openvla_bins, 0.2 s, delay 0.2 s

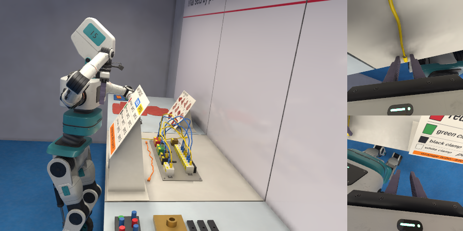R -391 -78 1677, -16 96 24, 23 28 -93, 32. L -425 137 2188, -66 73 17, 3 26 -97, 32. Base. Camera 752, 11 -96 -25

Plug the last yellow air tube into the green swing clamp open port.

128 128 128 128 128 128 63 128 128 128 128 128 128 0 128 128 128
